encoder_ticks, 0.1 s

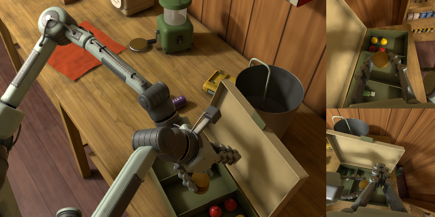R joints 141 19 -115 88 -78 54 -128, 665 28 270, 71 23 -66, 31 -95 0, 0. L joints -46 137 55 104 121 -41 -3, 610 72 115, 40 -50 -76, -78 -62 0, 47. Torso joints 269. Camera 466 -399 949, 7 65 -76, 99 -12 0
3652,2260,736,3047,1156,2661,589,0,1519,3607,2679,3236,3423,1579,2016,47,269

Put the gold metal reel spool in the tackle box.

3651,2260,736,3047,1156,2662,588,0,1514,3606,2673,3241,3416,1588,2019,28,269
